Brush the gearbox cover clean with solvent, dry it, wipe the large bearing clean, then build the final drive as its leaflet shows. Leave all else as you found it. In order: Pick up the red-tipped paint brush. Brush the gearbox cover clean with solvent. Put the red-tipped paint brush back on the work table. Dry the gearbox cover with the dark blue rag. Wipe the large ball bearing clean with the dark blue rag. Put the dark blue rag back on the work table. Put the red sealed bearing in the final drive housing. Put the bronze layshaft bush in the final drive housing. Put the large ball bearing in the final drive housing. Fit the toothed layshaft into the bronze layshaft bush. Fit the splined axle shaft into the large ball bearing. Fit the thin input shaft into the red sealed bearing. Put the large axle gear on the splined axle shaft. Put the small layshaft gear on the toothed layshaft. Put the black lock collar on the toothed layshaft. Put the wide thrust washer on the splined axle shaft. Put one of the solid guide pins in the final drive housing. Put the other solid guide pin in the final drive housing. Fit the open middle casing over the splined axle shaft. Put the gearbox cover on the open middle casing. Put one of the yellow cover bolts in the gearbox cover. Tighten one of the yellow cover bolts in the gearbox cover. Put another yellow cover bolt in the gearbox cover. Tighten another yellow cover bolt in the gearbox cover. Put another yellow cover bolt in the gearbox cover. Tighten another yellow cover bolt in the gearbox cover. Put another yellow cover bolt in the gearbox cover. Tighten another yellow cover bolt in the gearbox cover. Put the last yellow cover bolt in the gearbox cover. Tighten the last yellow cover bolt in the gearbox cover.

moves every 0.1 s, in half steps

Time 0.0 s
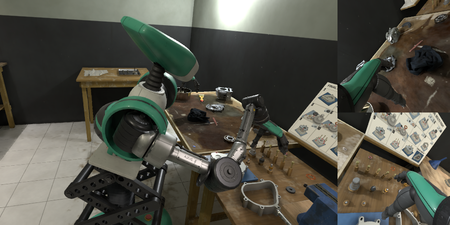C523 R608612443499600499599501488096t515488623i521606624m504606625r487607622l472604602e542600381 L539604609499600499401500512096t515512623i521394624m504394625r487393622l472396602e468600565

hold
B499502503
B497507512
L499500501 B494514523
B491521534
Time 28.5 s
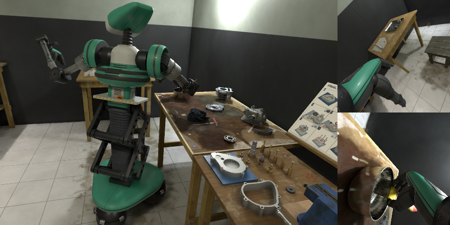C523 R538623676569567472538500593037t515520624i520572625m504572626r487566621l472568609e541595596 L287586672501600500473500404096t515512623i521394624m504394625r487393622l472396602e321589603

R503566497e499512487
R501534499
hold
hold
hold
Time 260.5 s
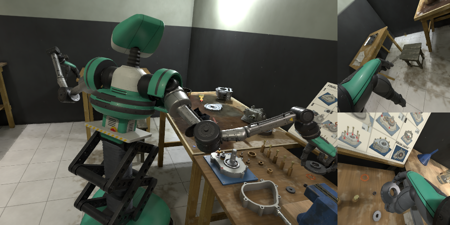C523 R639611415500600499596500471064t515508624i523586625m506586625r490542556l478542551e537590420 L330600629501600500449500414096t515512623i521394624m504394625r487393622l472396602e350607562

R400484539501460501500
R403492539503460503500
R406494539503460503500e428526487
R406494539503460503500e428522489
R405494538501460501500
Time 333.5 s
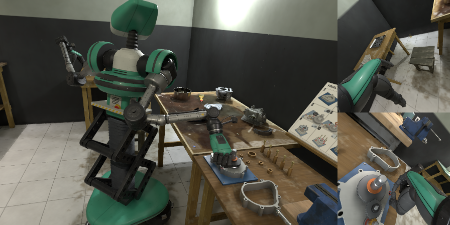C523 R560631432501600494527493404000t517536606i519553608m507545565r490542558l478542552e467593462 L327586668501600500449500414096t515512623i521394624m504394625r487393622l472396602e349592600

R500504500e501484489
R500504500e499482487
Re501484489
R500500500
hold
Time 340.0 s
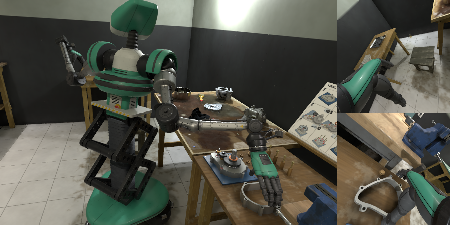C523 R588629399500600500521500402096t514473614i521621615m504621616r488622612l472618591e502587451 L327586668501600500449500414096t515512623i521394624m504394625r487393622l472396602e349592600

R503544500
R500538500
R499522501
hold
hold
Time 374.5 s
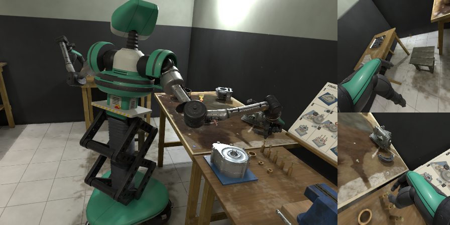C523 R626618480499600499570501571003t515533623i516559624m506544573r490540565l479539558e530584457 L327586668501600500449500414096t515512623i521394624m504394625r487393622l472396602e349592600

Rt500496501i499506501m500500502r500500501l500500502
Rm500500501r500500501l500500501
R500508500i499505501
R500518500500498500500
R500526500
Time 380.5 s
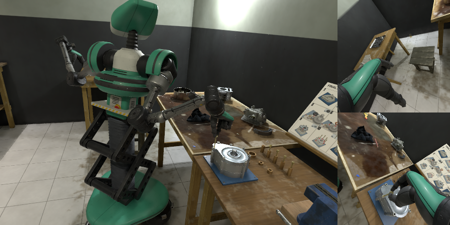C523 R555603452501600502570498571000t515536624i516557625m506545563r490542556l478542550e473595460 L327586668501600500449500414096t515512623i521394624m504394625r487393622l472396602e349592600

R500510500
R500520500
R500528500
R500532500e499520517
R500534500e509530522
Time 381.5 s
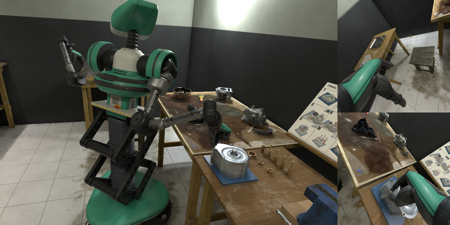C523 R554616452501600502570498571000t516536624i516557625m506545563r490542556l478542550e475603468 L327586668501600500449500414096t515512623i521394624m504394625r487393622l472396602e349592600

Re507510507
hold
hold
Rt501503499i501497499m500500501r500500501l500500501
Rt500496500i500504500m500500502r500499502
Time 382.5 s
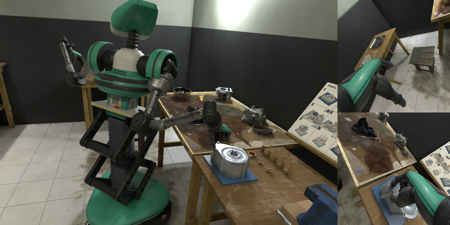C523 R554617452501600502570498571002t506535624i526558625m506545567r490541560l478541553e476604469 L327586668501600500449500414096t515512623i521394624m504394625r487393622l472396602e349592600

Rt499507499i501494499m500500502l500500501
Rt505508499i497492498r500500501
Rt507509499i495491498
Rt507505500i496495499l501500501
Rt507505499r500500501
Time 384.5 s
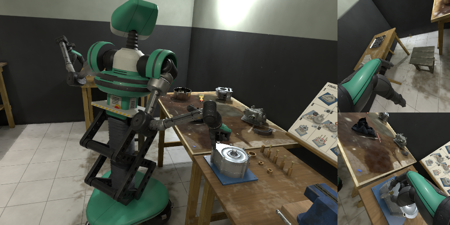C523 R554617452501600502570498571001t505535624i526557625m506545570r490541562l479541555e476604469 L327586668501600500449500414096t515512623i521394624m504394625r487393622l472396602e349592600

Rt502508499i498493498
Rt507509499i496492498
Rt508506500i496494499
R500500500i497496499
Rt507505499
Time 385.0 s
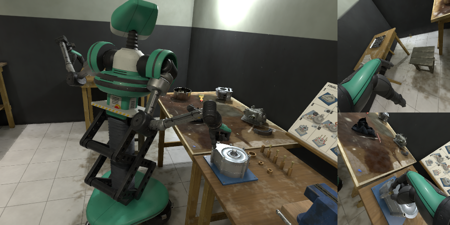C523 R554616452501600502570498571000t508539625i522554625m506545570r490541562l479541555e476604469 L327586668501600500449500414096t515512623i521394624m504394625r487393622l472396602e349592600

Rt508506498i498495498
Ri497495498
Rt508506497
Rt508507497i497494497
Rt508508497i497493497
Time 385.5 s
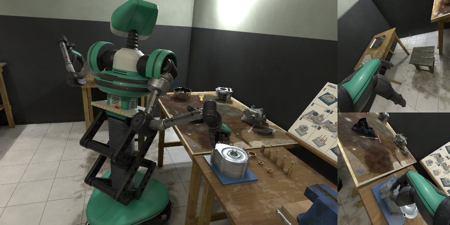C523 R554617452501600502570498571000t512537624i518556625m506545570r490541562l479541555e476604469 L327586668501600500449500414096t515512623i521394624m504394625r487393622l472396602e349592600

hold
Rt504500500i499501500
Rt503498500i500503500
Rt502496500i499505500
Rt500497500i501504500
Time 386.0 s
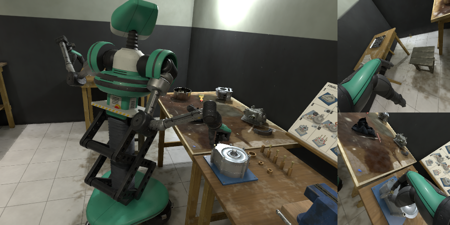C523 R554617452501600502570498571005t516533624i516560625m506545570r490541562l479541555e476604469 L327586668501600500449500414096t515512623i521394624m504394625r487393622l472396602e349592600

Rt495498500i505502500
Rt490502500i509498500
Rt489505500i509495500
Rt494506500i505494500
Rt501507499i500493499
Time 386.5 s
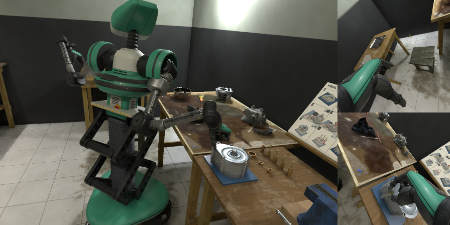C523 R554617452501600502570498571000t505537624i526556625m506545570r490541562l479541555e476604469 L327586668501600500449500414096t515512623i521394624m504394625r487393622l472396602e349592600

Rt506508499i496492498
Rt507508498i495492497
Rt507505499i497495498
Rt507505499i498496498
Rt508505499i498495498
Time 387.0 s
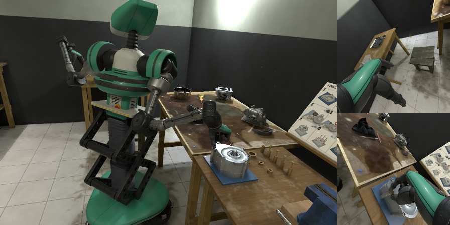C523 R554617452501600502570498571000t508539624i522554625m506545570r490541562l479541555e476604469 L327586668501600500449500414096t515512623i521394624m504394625r487393622l472396602e349592600

Ri497495498
Rt508506498i497495498
Rt508507497i497494497
Ri497493497
Rt507508497
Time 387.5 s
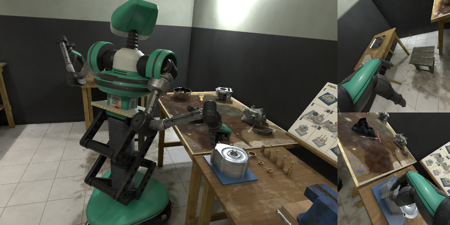C523 R554617452501600502570498571000t513536624i517556625m506545570r490541562l479541555e476604469 L327586668501600500449500414096t515512623i521394624m504394625r487393622l472396602e349592600

hold
Rt503499500i499502500
Rt503496500i500505500
Rt502496500
Rt497497500i503503500
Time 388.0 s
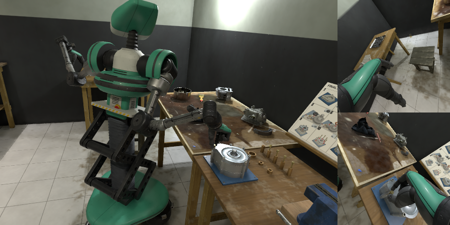C523 R554617452501600502570498571006t516532624i516561625m506545570r490541562l479541555e476604469 L327586668501600500449500414096t515512623i521394624m504394625r487393622l472396602e349592600

Rt491501500i507500500
Rt489504500i509496500
Rt492506500i507494500
Rt498506499i502494499
Rt504508499i498493498
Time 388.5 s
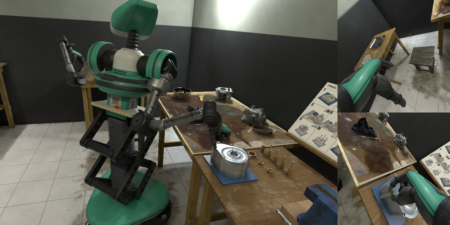C523 R554617452501600502570498571000t506538624i525555625m506545570r490541562l479541555e476604469 L327586668501600500449500414096t515512623i521394624m504394625r487393622l472396602e349592600

Rt507509499i496492498
Rt508505500i497495499
hold
Rt507505499i497495498
Rt507505498i497495498
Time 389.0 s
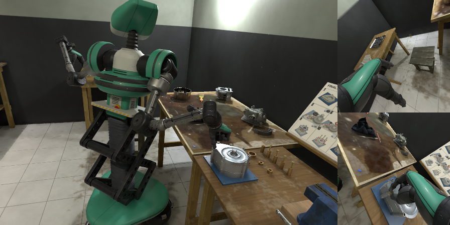C523 R554617452501600502570498571000t509539625i522554625m506545570r490541562l479541555e476604469 L327586668501600500449500414096t515512623i521394624m504394625r487393622l472396602e349592600

Rt508506498i497495498
Rt508506497i497494497
Rt508507497i497494497
Rt508508497
hold
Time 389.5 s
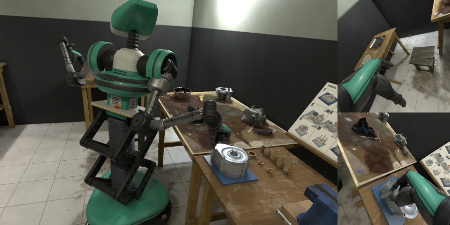C523 R554617452501600502570498571000t513536624i517556625m506545570r490541562l479541555e476604469 L327586668501600500449500414096t515512623i521394624m504394625r487393622l472396602e349592600

Rt504500500i499501500
Rt503497500i499504500
Rt503496500i499505500
Rt499497500i501503500
Rt493499500i505501500
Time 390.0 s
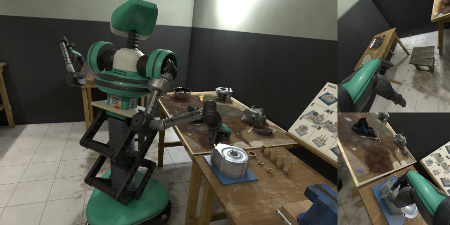C523 R554617452501600502570498571006t516532624i517561625m506545570r490541562l479541555e476604469 L327586668501600500449500414096t515512623i521394624m504394625r487393622l472396602e349592600

R500500500t489503500i509497500
Rt490505500i509495500
Rt495506500i505494500
Rt502507499i499493499
Rt507509499i496492498
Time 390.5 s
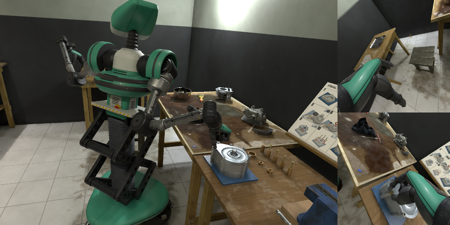C523 R554617452501600502570498571000t506539624i525553625m506545570r490541562l479541555e476604469 L327586668501600500449500414096t515512623i521394624m504394625r487393622l472396602e349592600

Rt507508499i495492498
Rt507505499i497495498
Rt507504499
Rt508505499i498495498
Rt508505498i497495498
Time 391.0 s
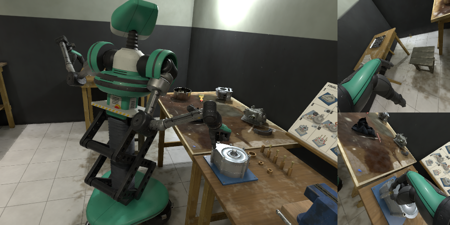C523 R554617452501600502570498571000t509538624i522554625m506545570r490541562l479541555e476604469 L327586668501600500449500414096t515512623i521394624m504394625r487393622l472396602e349592600

Rt508506498
Rt508507497i497494497
Rt508508497i497493497
hold
hold
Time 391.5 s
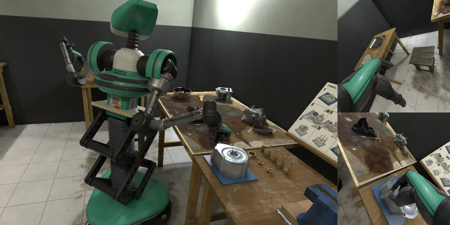C523 R554617452501600502570498571000t514536624i516556625m506545570r490541562l479541555e476604469 L327586668501600500449500414096t515512623i521394624m504394625r487393622l472396602e349592600

Rt503498500i499502500
Rt502495500i499505500
Rt501496500i500504500
Rt496498500i504502500
Rt491502500i508499500
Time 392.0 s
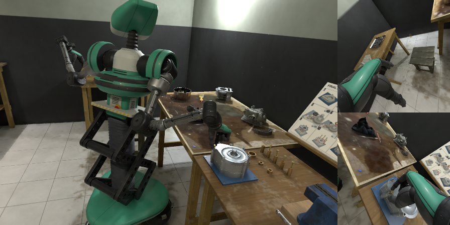C523 R554617452501600502570498571006t514532624i518560625m506545570r490541562l479541555e476604469 L327586668501600500449500414096t515512623i521394624m504394625r487393622l472396602e349592600

R500500500t489505500i510496500
Rt493506500i507495500
Rt499507499i501494499
Rt505508499i497492498
Rt507508499i495491498
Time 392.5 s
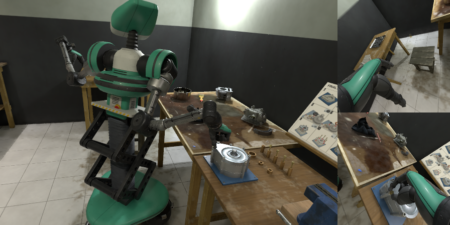C523 R554617451501600502570498571000t507540624i524553625m506545570r490541562l479541555e476604469 L327586668501600500449500414096t515512623i521394624m504394625r487393622l472396602e349592600

Rt508505500i497495499
Rt507504499i497496498
Rt508504499
Rt508505498i497495497
Rt508506498
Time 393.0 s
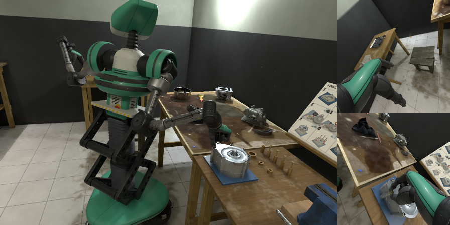C523 R554617452501600502570498571000t509538624i521555625m506545570r490541562l479541555e476604469 L327586668501600500449500414096t515512623i521394624m504394625r487393622l472396602e349592600

Rt508506497i497494497
Rt508507497i497493497
hold
Rt507508498
Rt504499500i499501500
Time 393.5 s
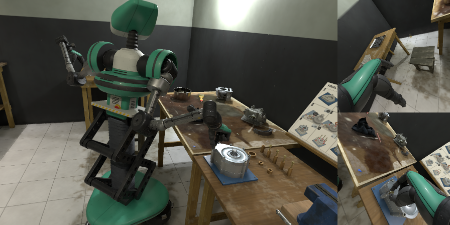C523 R554617452501600502570498571000t514536624i517556625m506545570r490541562l479541555e476604469 L327586668501600500449500414096t515512623i521394624m504394625r487393622l472396602e349592600

Rt503496500i499504500
Rt502496500i499505500
Rt498497500i502503500
Rt492500500i506500500
Rt489503500i509497500
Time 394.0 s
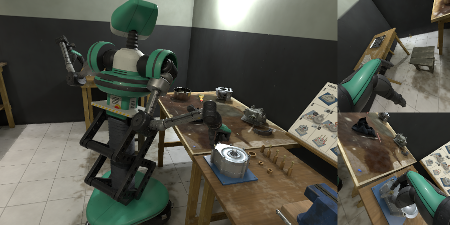C523 R554617452501600502570498571006t511532624i520560625m506545570r490541562l479541555e476604469 L327586668501600500449500414096t515512623i521394624m504394625r487393622l472396602e349592600

Rt490505500i508495500
Rt497506500i504494500
Rt503508499i499493498
Rt507509499i496491498
Rt508506499i496494498
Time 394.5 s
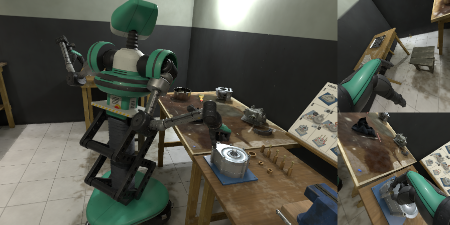C523 R554617451501600502570498571000t507540624i524553625m506545570r490541562l479541555e476604469 L327586668501600500449500414096t515512623i521394624m504394625r487393622l472396602e349592600

hold
Rt507505499i497496498
Rt507505499
Rt508506498i497495498
Ri497494498
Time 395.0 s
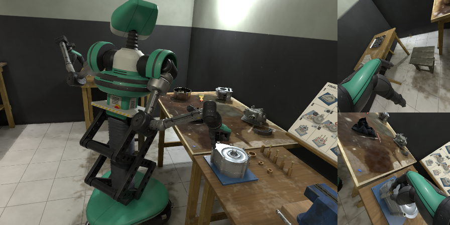C523 R554617452501600502570498571000t510538624i521555625m506545570r490541562l479541555e476604469 L327586668501600500449500414096t515512623i521394624m504394625r487393622l472396602e349592600

Rt508507497i496494497
Rt508508497
hold
Rt503500500i499500500
Rt503497500i500503500
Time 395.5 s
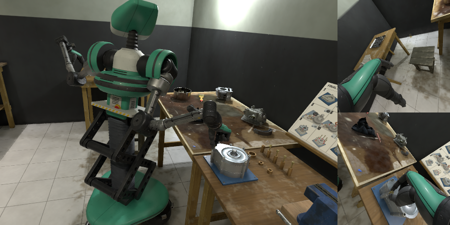C523 R554617452501600502570498571001t515535624i516558625m506545570r490541562l479541555e476604469 L327586668501600500449500414096t515512623i521394624m504394625r487393622l472396602e349592600

Rt502495500i499504500
Rt500497500i501503500
Rt494499500i505502500
Rt490502500i509498500
Rt489505500i509496500
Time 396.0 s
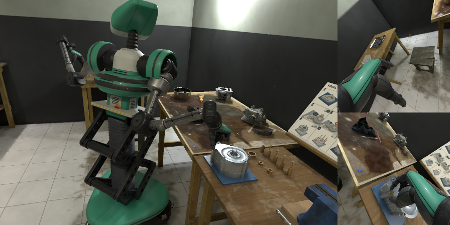C523 R554617452501600502570498571004t509533624i523560625m506545570r490541562l479541555e476604469 L327586668501600500449500414096t515512623i521394624m504394625r487393622l472396602e349592600

R500500500t494506500i505495500
Rt501507499i500494499
Rt506509499i496492498
Rt508508499i496491498
Rt507505499i497495498
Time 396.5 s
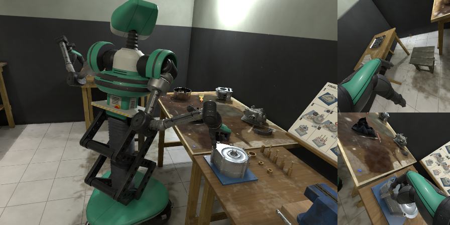C523 R554617452501600502570498571000t507540624i523553625m506545570r490541562l479541555e476604469 L327586668501600500449500414096t515512623i521394624m504394625r487393622l472396602e349592600

Rt507504499
Rt507505499i497495498
Rt508505498i497495498
Rt508506498i497494498
Rt508506497i497494497
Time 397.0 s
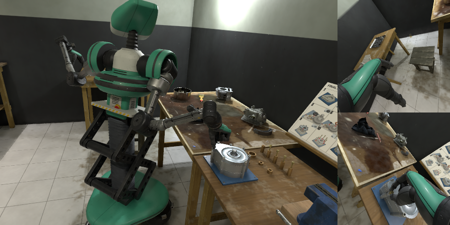C523 R554617452501600502570498571000t510537624i520555625m506545570r490541562l479541555e476604469 L327586668501600500449500414096t515512623i521394624m504394625r487393622l472396602e349592600

Rt508507497
Ri498493497
hold
Rt503499500i499502500
Rt502496500i499505500
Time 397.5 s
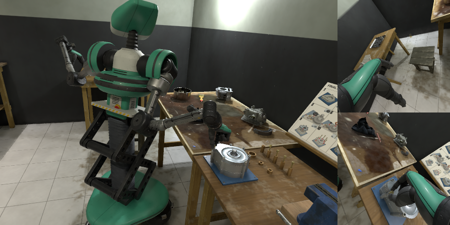C523 R554617452501600502570498571001t515535624i516558625m506545570r490541562l479541555e476604469 L327586668501600500449500414096t515512623i521394624m504394625r487393622l472396602e349592600

Rt501496500
Rt497497500i503502500
Rt492500500i508499500
Rt489504500i510496500
Rt492506500i507495500
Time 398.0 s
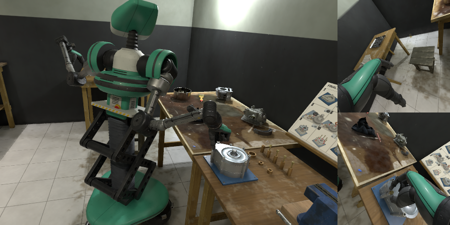C523 R554617452501600502570498571003t507534624i525558625m506545570r490541562l479541555e476604469 L327586668501600500449500414096t515512623i521394624m504394625r487393622l472396602e349592600

Rt498507500i502494500
Rt504508499i497493498
Rt507509499i496491498
Rt508505499i497495498
hold
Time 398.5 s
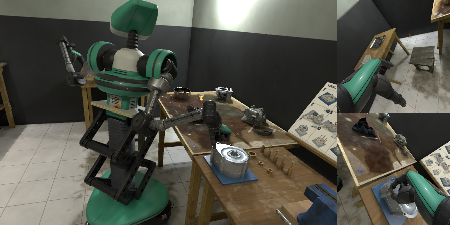C523 R554617452501600502570498571000t508540624i523553625m506545570r490541562l479541555e476604469 L327586668501600500449500414096t515512623i521394624m504394625r487393622l472396602e349592600

Ri497496498
Rt507505499i497495498
Rt508505498i497495498
Ri497494497
Rt508507497i497494497
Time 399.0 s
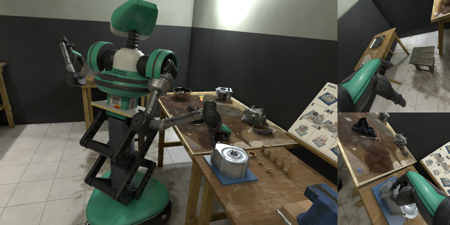C523 R554617452501600502570498571000t511537624i519556625m506545570r490541562l479541555e476604469 L327586668501600500449500414096t515512623i521394624m504394625r487393622l472396602e349592600

Rt508508497
hold
Rt504499500i499501500
Rt503496500i499503500
R500500500t502495500i498504500
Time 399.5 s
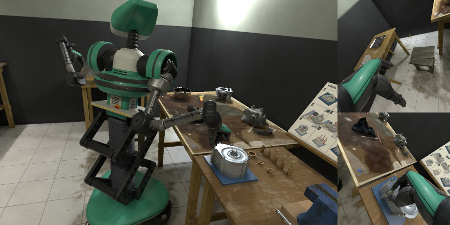C523 R554617452501600502570498571003t516534624i516559625m506545570r490541562l479541555e476604469 L327586668501600500449500414096t515512623i521394624m504394625r487393622l472396602e349592600

Rt498497500i501503500
Rt493499500i505501500
Rt490503500i510498500
Rt490505500i509495500
Rt496506500i505494500
